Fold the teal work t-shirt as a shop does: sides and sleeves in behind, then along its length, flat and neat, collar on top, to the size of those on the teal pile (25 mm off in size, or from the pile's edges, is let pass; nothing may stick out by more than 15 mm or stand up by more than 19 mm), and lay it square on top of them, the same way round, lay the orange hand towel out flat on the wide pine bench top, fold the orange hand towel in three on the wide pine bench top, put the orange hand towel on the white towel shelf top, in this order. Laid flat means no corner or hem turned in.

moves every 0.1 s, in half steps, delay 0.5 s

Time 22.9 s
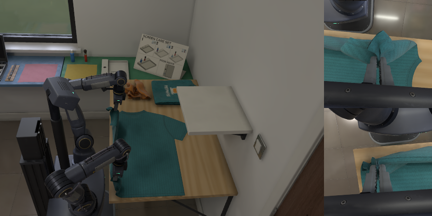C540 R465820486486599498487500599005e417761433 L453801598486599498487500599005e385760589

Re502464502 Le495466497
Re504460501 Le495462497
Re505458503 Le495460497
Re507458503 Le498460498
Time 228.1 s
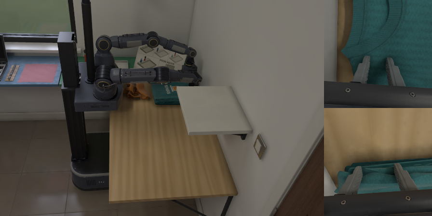C540 R576831670497598519401500487059e518744617 L578830727503597475401500487029e502748731

R495500507504500499500
R497498505504500501500
hold
R498500500502500500500
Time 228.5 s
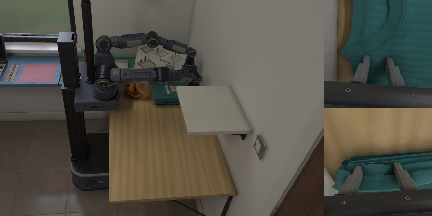C540 R576831674497597522401500487059e518745618 L578830727503597475401500487029e502748731

hold
hold
L495484497498500500500
L493468495496500499500
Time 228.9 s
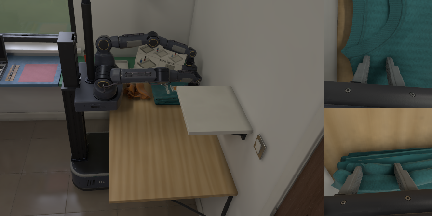C540 R575831676497597525401500487059e518746618 L578830727503597475401500487029e502748731

L492458489
L491456481496500499500
L491460471489500498500
L491464459482500499500
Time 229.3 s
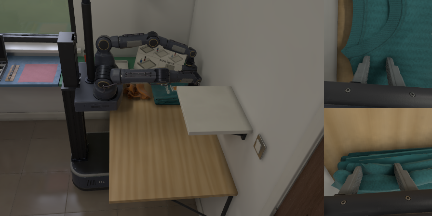C540 R575831676497597526401500487059e518746617 L578830727503597475401500487029e502747731

L490464437477502498500
L491466418473502496500
L491472408471500497500
L492480410473500496500
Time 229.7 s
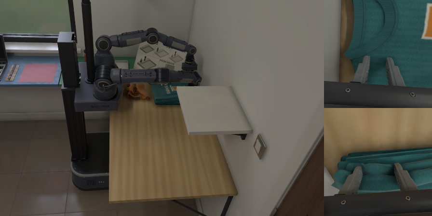C540 R575831676497597526401500487059e518746617 L577822724504596471401500487030e500738731

L493490418477500498500
L494498428481500497500
L496506438483500497500
L495508446486500498500
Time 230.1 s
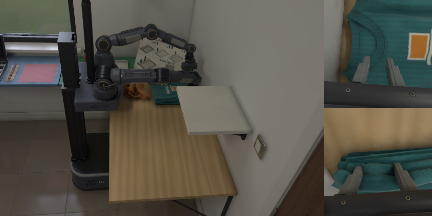C540 R575831676497597526401500487059e518746617 L575815709506589454401500488030e499732731

L496512452488500500500
L498516460490500500500
L500528474
L498542486
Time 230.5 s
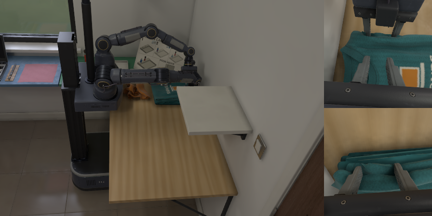C540 R575831676497597526401500487059e518746617 L574813693508581442401500488030e499732730

L497546494500500498500
L498540500
L497528505
L497516507
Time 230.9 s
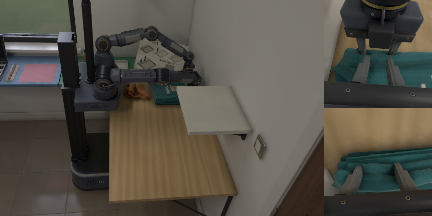C540 R575831676497597526401500487059e518746617 L574817682508575434401500488030e500737728

L494508513504500501500
L493502521508500501500
L492500526512500502500
L492500526516500501500
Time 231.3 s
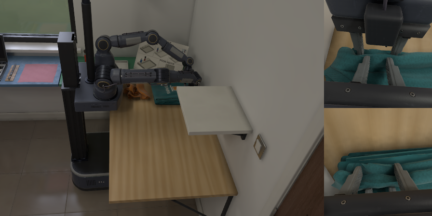C540 R575831676497597526401500487059e518746617 L574826680508575434401500488029e502743728

L492498528518500501500
L492498528519500503500
L491500530519500503500
L491498530518500501500
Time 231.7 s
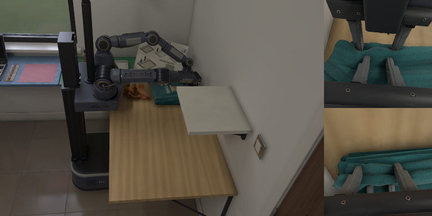C540 R575831676497597526401500487059e518746617 L574828683508577436401500488030e502743728

L491500530518500501500
L491500532519500503500
L491500532519500503500
L493500530518500501500
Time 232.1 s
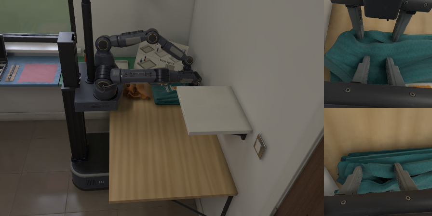C540 R575831676497597526401500487059e518746617 L572828690506585448401500488029e501738725

L493500530516500501500
L492498526514500502500
L493498517
hold
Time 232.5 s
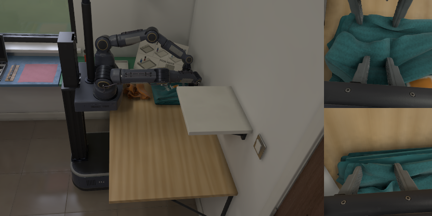C540 R575831676497597526401500487059e518746617 L571829697505592460401500488029e500734723

hold
hold
R496496501 L498498498
R496490501 L497492496
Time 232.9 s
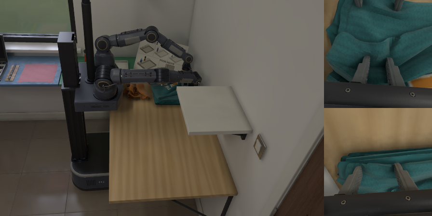C540 R575831676497597526401500487059e518746617 L570829702504596471401501488029e500732721

R498484500 L497484496
R498480500 L499480496
R498480500502500500500 L499478496
R498478498 L499478496
R497478496 L497478496
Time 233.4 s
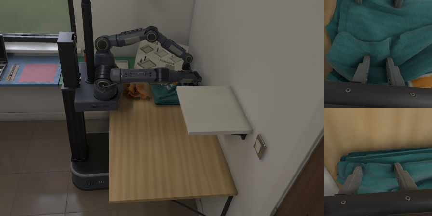C540 R575831676497597526401500487059e518745617 L570828702504596471401500488029e499732720

R498482498 L496478499
R498484498502502502497 L498476498
R497484496505512507500 L498476498
R499486494508522511500 L498476500
